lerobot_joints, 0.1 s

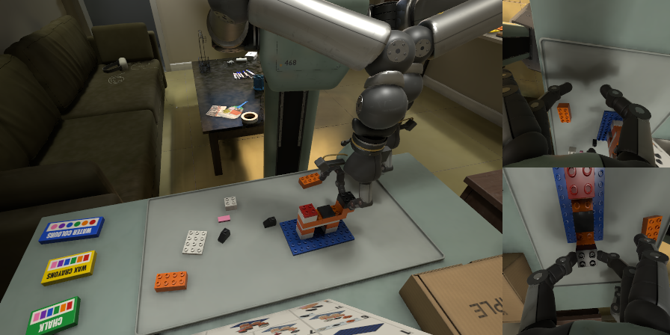R joints 116 0 -117 82 -68 31 -22, 536 28 116, -4 -1 -100, -97 -22 5, 25, tips 0 -21 144, 23 78 145, 0 22 146, -23 89 140. L joints 118 34 -116 128 -67 15 15, 398 138 86, -5 -2 -100, 97 23 -5, 43, tips 0 31 145, 23 -103 129, 0 -30 147, -23 -100 131. Torso joints 628. Base. Camera 937 -195 560, -76 1 -65, 4 100 -3
{"right_j1.pos": 115.6, "right_j2.pos": -0.1, "right_j3.pos": -117.0, "right_j4.pos": 82.0, "right_j5.pos": -67.8, "right_j6.pos": 31.3, "right_j7.pos": -21.6, "right_grip.pos": 20, "right_thumb_x.pos": 0.0, "right_thumb_y.pos": -21.3, "right_thumb_z.pos": 144.1, "right_index_x.pos": 23.0, "right_index_y.pos": 77.6, "right_index_z.pos": 145.4, "right_middle_x.pos": 0.0, "right_middle_y.pos": 21.7, "right_middle_z.pos": 145.8, "right_ring_x.pos": -23.0, "right_ring_y.pos": 88.8, "right_ring_z.pos": 140.2, "left_j1.pos": 117.7, "left_j2.pos": 33.6, "left_j3.pos": -116.2, "left_j4.pos": 128.4, "left_j5.pos": -67.0, "left_j6.pos": 14.5, "left_j7.pos": 15.3, "left_grip.pos": 34, "left_thumb_x.pos": 0.0, "left_thumb_y.pos": 31.3, "left_thumb_z.pos": 145.1, "left_index_x.pos": 23.0, "left_index_y.pos": -102.7, "left_index_z.pos": 129.1, "left_middle_x.pos": 0.0, "left_middle_y.pos": -29.7, "left_middle_z.pos": 146.6, "left_ring_x.pos": -23.0, "left_ring_y.pos": -100.2, "left_ring_z.pos": 131.3, "t1.pos": 628.3, "forward.pos": 0.0, "left.pos": 0.0, "turn_left.pos": 0.0}

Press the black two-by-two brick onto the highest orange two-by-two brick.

{"right_j1.pos": 115.7, "right_j2.pos": -0.2, "right_j3.pos": -117.0, "right_j4.pos": 81.8, "right_j5.pos": -68.0, "right_j6.pos": 31.5, "right_j7.pos": -21.8, "right_grip.pos": 20, "right_thumb_x.pos": 0.0, "right_thumb_y.pos": -22.2, "right_thumb_z.pos": 144.1, "right_index_x.pos": 23.0, "right_index_y.pos": 77.5, "right_index_z.pos": 145.5, "right_middle_x.pos": 0.0, "right_middle_y.pos": 21.2, "right_middle_z.pos": 146.0, "right_ring_x.pos": -23.0, "right_ring_y.pos": 89.1, "right_ring_z.pos": 140.3, "left_j1.pos": 117.8, "left_j2.pos": 33.6, "left_j3.pos": -116.2, "left_j4.pos": 128.5, "left_j5.pos": -67.1, "left_j6.pos": 14.6, "left_j7.pos": 15.4, "left_grip.pos": 34, "left_thumb_x.pos": 0.0, "left_thumb_y.pos": 31.2, "left_thumb_z.pos": 145.2, "left_index_x.pos": 23.0, "left_index_y.pos": -102.8, "left_index_z.pos": 129.4, "left_middle_x.pos": 0.0, "left_middle_y.pos": -29.6, "left_middle_z.pos": 146.6, "left_ring_x.pos": -23.0, "left_ring_y.pos": -103.8, "left_ring_z.pos": 127.7, "t1.pos": 628.1, "forward.pos": -0.1, "left.pos": 0.0, "turn_left.pos": 0.0}
